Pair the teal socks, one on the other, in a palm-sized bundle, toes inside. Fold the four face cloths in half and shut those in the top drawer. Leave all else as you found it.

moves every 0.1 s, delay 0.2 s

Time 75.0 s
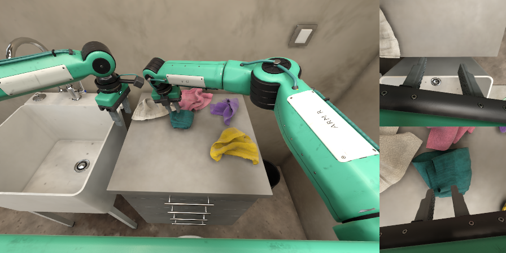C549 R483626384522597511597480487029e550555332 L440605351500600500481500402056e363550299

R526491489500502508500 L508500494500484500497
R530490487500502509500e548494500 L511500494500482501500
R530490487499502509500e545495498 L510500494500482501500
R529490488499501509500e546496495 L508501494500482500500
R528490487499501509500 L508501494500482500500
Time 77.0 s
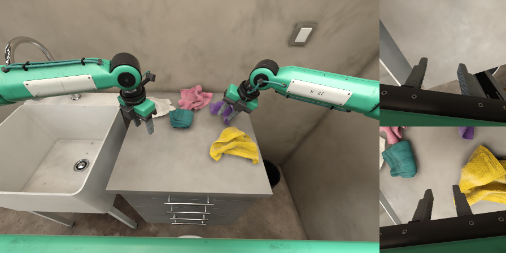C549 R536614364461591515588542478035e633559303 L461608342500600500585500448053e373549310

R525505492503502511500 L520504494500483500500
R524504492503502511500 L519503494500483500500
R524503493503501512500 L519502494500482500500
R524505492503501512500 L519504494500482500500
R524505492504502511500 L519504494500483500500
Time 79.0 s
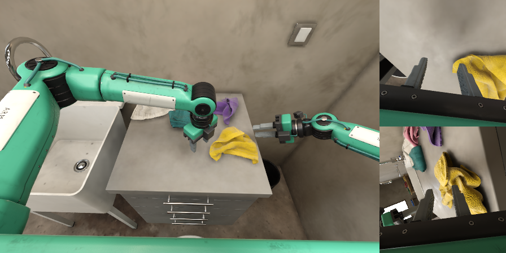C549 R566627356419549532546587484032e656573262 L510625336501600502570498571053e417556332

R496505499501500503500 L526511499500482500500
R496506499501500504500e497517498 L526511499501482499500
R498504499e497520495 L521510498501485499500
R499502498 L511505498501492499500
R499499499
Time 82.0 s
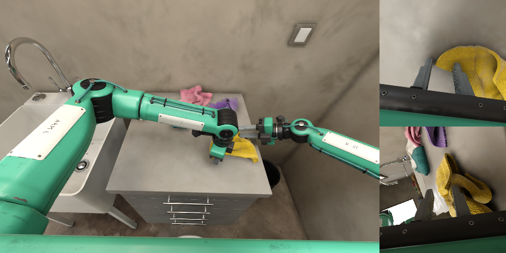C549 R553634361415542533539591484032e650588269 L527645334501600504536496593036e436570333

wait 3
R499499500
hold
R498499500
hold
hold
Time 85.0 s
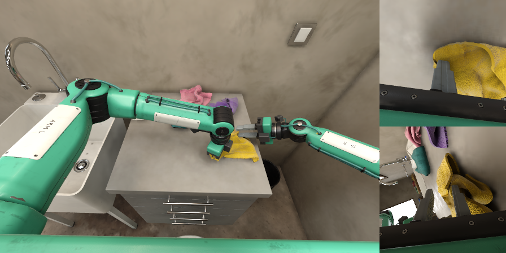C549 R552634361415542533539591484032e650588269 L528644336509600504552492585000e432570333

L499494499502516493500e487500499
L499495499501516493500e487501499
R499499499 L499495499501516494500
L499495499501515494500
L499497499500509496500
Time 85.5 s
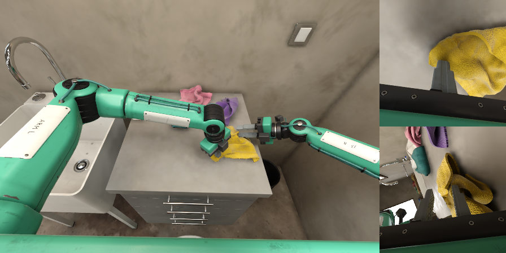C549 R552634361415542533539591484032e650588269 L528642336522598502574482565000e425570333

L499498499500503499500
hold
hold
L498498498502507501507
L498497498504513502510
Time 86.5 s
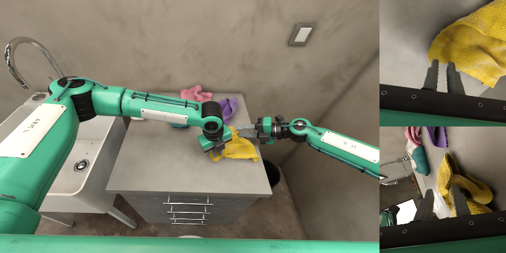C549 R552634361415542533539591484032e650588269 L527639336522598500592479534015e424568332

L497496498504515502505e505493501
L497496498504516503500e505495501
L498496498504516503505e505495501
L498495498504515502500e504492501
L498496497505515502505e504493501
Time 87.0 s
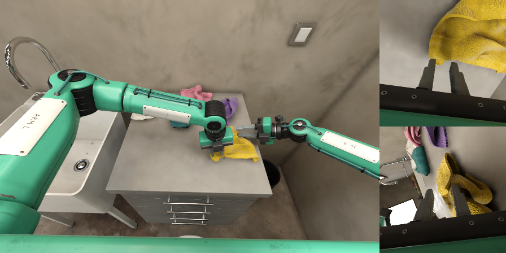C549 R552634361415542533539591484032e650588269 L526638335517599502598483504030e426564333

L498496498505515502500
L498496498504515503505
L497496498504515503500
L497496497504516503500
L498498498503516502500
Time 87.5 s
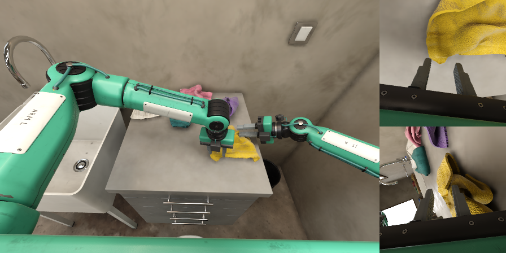C549 R552633361415542533539591484032e650588269 L526635334513599505596488474040e428559334

L499500499501516503500
L499502499501516503500e507498500
L500502499501516503503
L499502499501516503500
L499502499501515503500
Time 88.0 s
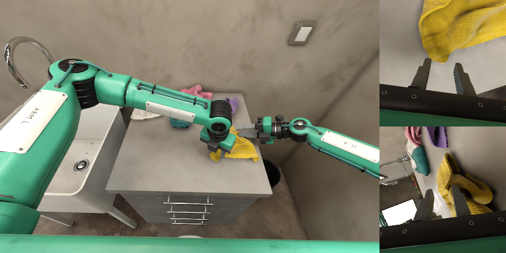C549 R552634361415542533539591484032e650588269 L525636334510599506584495446040e430558334

L499501499501515503500
L499501499501516503500
L499501499501516503500e507495500
L499501499501516503503
L499501499501516503500
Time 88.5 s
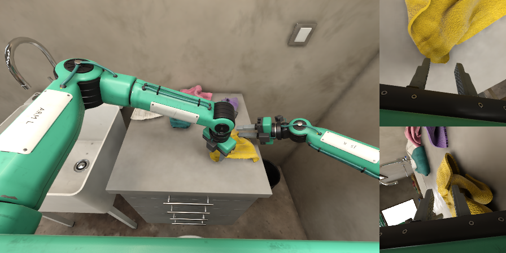C549 R552634361415542533539591484032e650588269 L525637334506600505567500426043e433557334

L499501499501516503503
L499501500501516503500
L499501499501516503500
L499501499501516503500
L499502499501515503500
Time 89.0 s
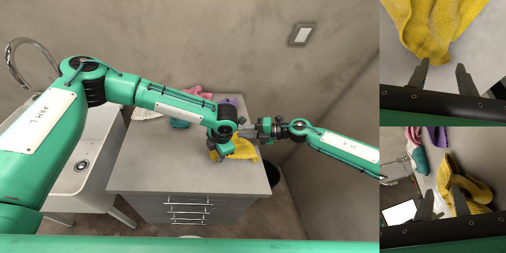C549 R552634361415542533539591484032e650588269 L525639334501600506539505408047e436556334

L499505499501509502500
L499508499
L499510499
L499510499
L499510499
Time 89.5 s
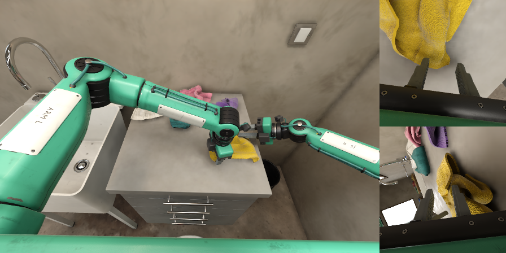C549 R552634361415542533539591484032e650588269 L525642334498600507522507403047e438557334

L499510499e502503500
L499506499e503501500
hold
hold
hold
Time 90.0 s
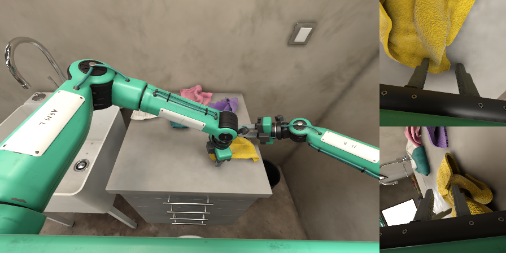C549 R552633361415542533539591485032e650588269 L525646334499600507522507403047e439558334

hold
L499501499500500500494
L499501500500500500487
L499501501
L499501500500500500494
L498501500
L498502500499500500493
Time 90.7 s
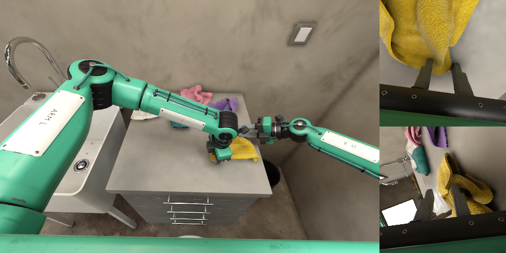C549 R552634361415542533539591484032e650588269 L525646335499600508522508403028e439558334

hold
L498502500500500500493
L498502501
L498502501500500500494
L498503501
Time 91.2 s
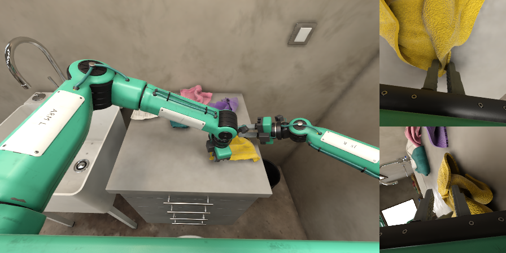C549 R552634361415542533539591484032e650588269 L525646335499600508522508403015e439558334

L498503501499500500495
L498503501499500500495
L498503501
hold
hold
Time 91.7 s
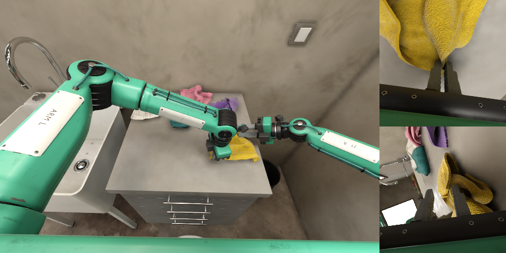C549 R552634361415542533539591484032e650588269 L525646336499600507522507403007e439559334

hold
L495497499499500500500
L492490499498501500500
L491485498497502499500
L491483496497502499500
L492482496497502499500
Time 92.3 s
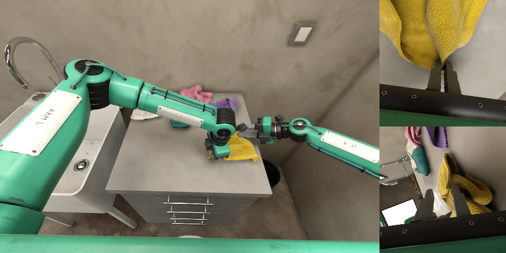C549 R552634361415542533539591484032e650588269 L524644336499600505522505403006e436558334

L492483497497501500500
L489483498498501500500
L486482498499502500500
L485482497e486486498
L486482497500501500500e486486498
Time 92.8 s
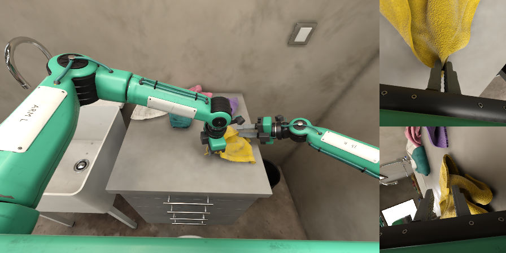C549 R552634361415542533539591484032e650588269 L519635335500600500519500402006e430554334

L486482497500502500500
L487483498500502500500
L491490498
hold
hold
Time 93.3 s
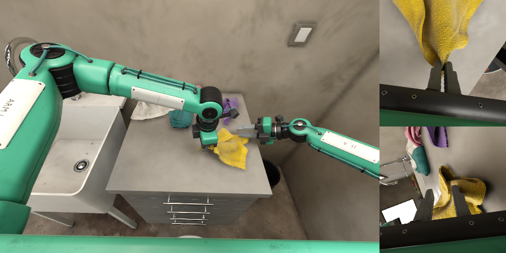C549 R552634361415542533539591484032e650588269 L512626334500600500516500401006e422548333

hold
hold
hold
L492488500500502500500
L484476502500503500500
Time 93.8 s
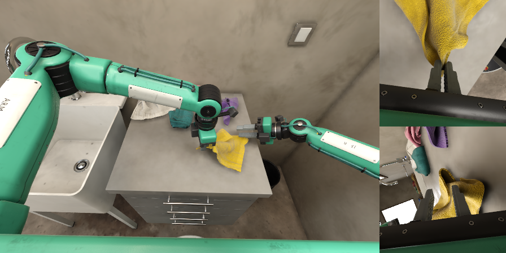C549 R552634361415542533539591484032e650588269 L511625334500600500516500401006e421547332

L481470502500503500500
L481471501500503500500
L482472502500503500500e482484493
L483472502500504500500
L482471503500504500500
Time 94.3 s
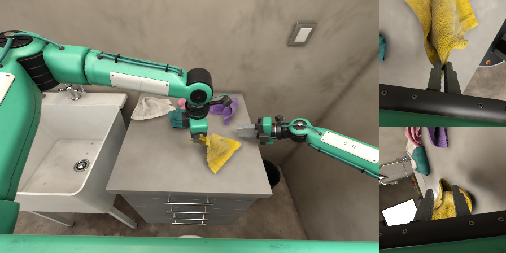C549 R553634361415542533539591484032e650588269 L504613335500600500511500401006e413541330

L481471503500503500500
L482472502500503500500
L482472502500503500500
L482471502500503500500e485488491
L483474502500503500500e486488491
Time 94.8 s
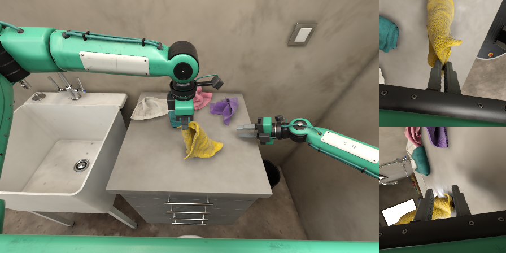C549 R553634361415542533539591484032e650588269 L494598337500600500505500400006e403534325

L489483501500502500500
hold
hold
hold
L499500499500501500500
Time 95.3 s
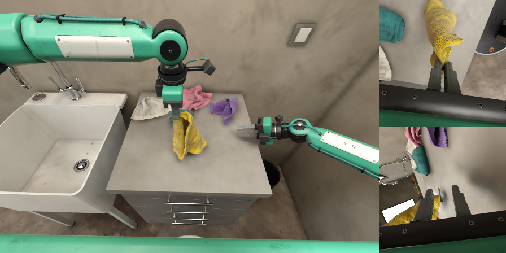C549 R553634361415542533539591484032e650588269 L489589338500600500502500400006e397529322

L499499498
hold
hold
hold
hold
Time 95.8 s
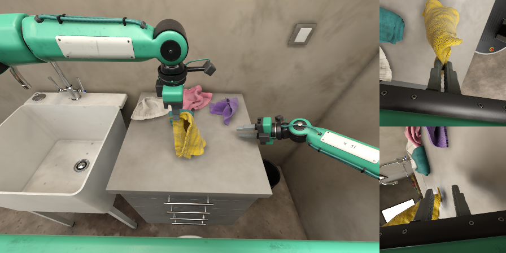C549 R553634361415542533539591484032e650588269 L489589338500600500501500400006e398529322

hold
hold
hold
hold
hold
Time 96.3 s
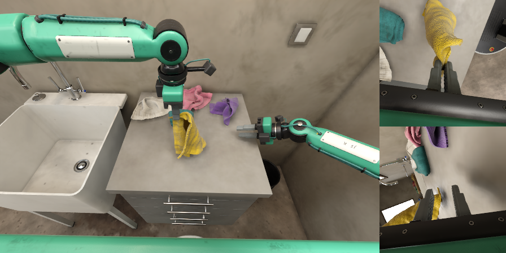C549 R553634361415542533539591484032e650588269 L489589338500600500501500400006e398529322

hold
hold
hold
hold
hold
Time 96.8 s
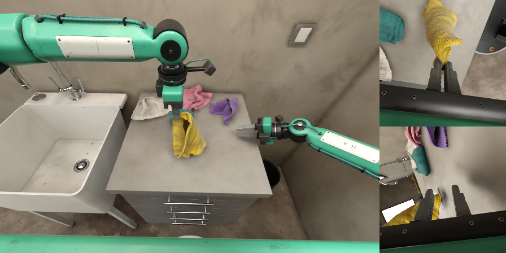C549 R553634361415542533539591484032e650588269 L489589338500600500501500400006e398529322

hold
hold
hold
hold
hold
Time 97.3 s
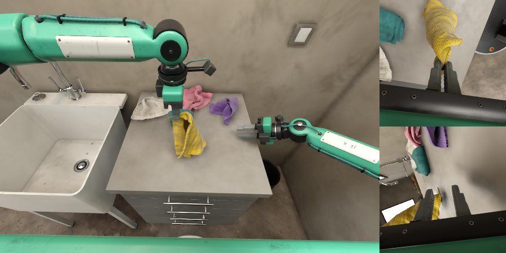C549 R553634361415542533539591484032e650588269 L489589338500600500501500400006e398529322

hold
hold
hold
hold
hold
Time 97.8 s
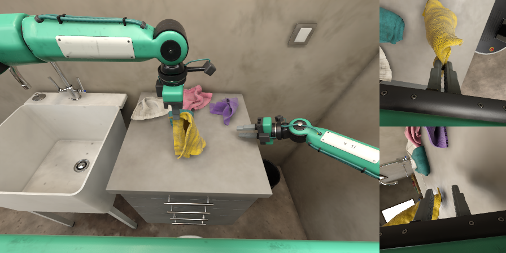C549 R553634361415542533539591484032e650588269 L489589338500600500501500400006e398529322

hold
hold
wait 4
R499493495496502502503 L498490499500496500500
R498487490490505505509 L496480499500491500500
R498485488488506506500 L496475499500490500500
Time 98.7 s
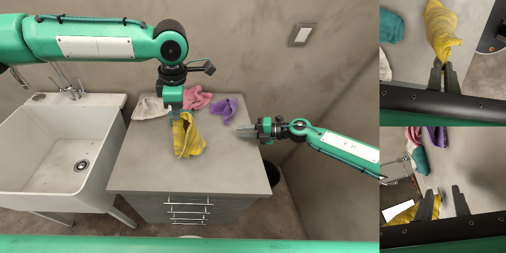C549 R553634361415542533539591484032e650588269 L489589338500600500502500400006e398529322

R498486487488506506504 L496476498500490500500
R498486488488506505500 L496476499500490500500
R498485489488505505506 L496477499500490500500e499486494
R498485489488505506500 L496476499500489500500
R496486488488506506500 L496478499500488500500
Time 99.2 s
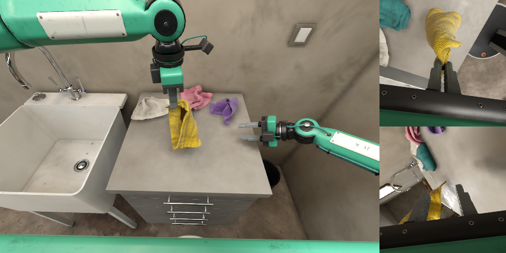C549 R552626355415540533526588460051e653583266 L487576338500600500521500402006e396524319

R492486488488506506500 L496486499500487500500
R486487487487506506500 L497494499500485500500
R483488487486506506500 L497498499500483500500
R483487488486506506503 L498498499500483500500
R483487487486506506500 L498498499501483500500
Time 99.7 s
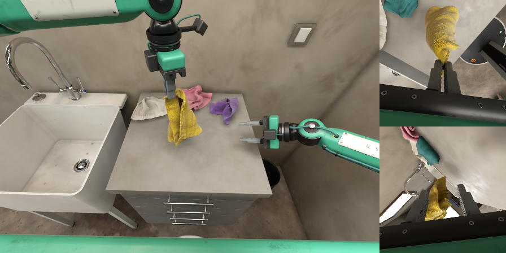C549 R548620349414539533511578438051e655578263 L486569338500600500544500410006e396518317

R483487486486506507500 L498498499501483500500e500493496
R483487487486506507500e499489508 L497498499500483500500
R483487487486505506500e499488509 L497498498500483500500
R483487487486505506500 L497498499500483499500
R483488487486506506503 L498498499500483499500
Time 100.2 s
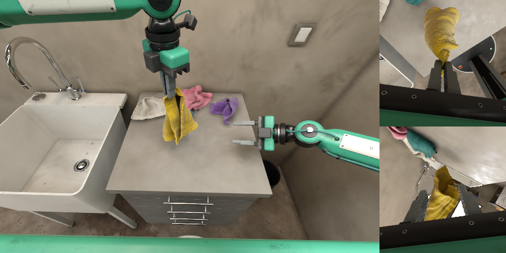C549 R539613343413537533494559419054e655573265 L486568338500600500570500429006e396515315

R482487487486506506500 L498497499500483500500
R482487487485506506500 L498498499500483500500
R483488487485506506500 L498498499500483500500
R483488487486506506500 L497498499500483500500
R483488487486506506500 L497498499501484500500e501493496
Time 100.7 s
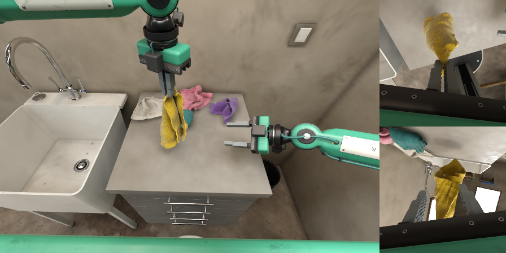C549 R530607337413536533479534408057e655566270 L485568338500600500589500454006e395512313

R483488487487505506503 L498498498501485500500
R484488488486506505500 L498498498500484500500
R484489488486506505500 L498498499500484500500
R489492492491504503500 L497498499500489500500
hold
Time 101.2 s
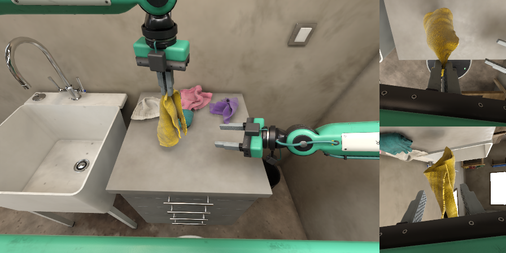C549 R522600330412534534466506406060e649545281 L484567338500600500598500483006e395509311

hold
R500500498500500500500
hold
hold
hold
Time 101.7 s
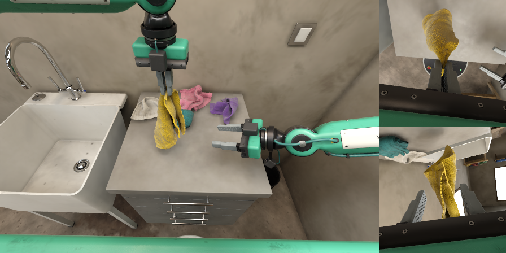C549 R520600329412534534464500407060e646538284 L484566338500600500599500489006e395508311

hold
R499499498 L499500499
hold
hold
hold
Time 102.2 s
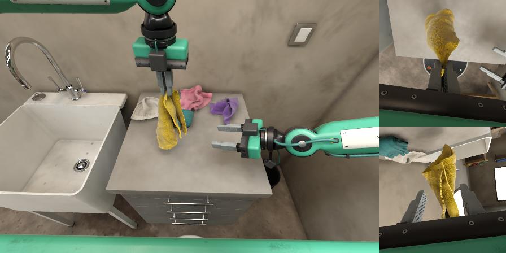C549 R520600329412534534464500407060e646538284 L484567338500600500599500489006e395508311

hold
hold
hold
hold
hold
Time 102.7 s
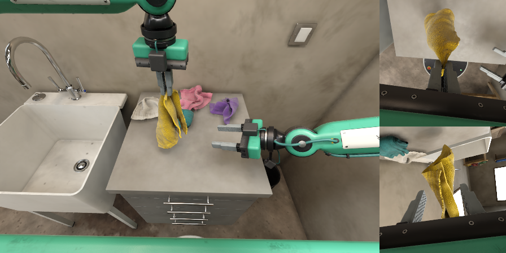C549 R520600329412534534464500407060e646538284 L484567338500600500599500489006e395508311

hold
hold
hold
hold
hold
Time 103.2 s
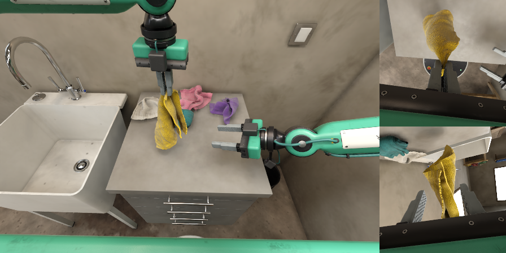C549 R520600329412534534464500407060e646538284 L484567338500600500599500489006e395508311

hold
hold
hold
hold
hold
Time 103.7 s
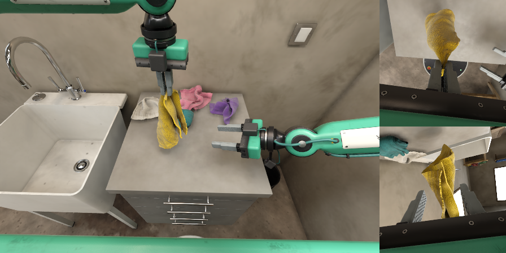C549 R520600329412534534464500407060e646538284 L484567338500600500599500489006e395508311

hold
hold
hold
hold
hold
